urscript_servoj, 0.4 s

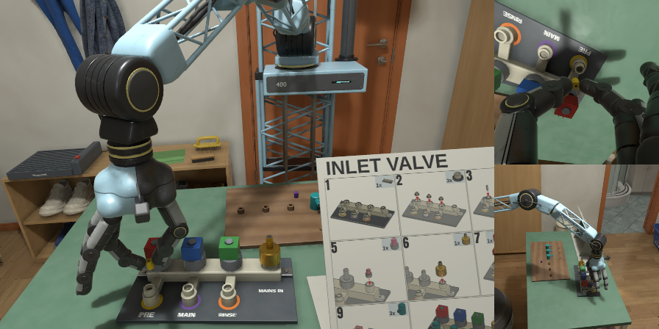R joints 10 66 -18 53 16 62 41, 924 -284 104, 2 -5 -100, 41 -91 5, 8, tips 0 -18 175, 30 94 176, 0 13 176, -30 98 176. Torso joints 555. Base. Camera 1335 -63 458, -90 -10 -42, -9 99 -6
servoj([0.1729, 1.1434, -0.3130, 0.9171, 0.2734, 1.0806, 0.7220])
rq_move(242)
set_thumb([0.000, -0.018, 0.175])
set_index([0.030, 0.094, 0.176])
set_middle([0.000, 0.013, 0.176])
set_ring([-0.030, 0.098, 0.176])
set_torso([0.555])
set_base([0.000, 0.000, 0.0000])

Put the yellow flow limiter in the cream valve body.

servoj([0.1817, 1.1918, -0.3165, 0.8761, 0.2809, 1.0679, 0.7557])
rq_move(255)
set_thumb([0.000, -0.015, 0.174])
set_index([0.030, 0.095, 0.176])
set_middle([0.000, 0.008, 0.174])
set_ring([-0.030, 0.097, 0.176])
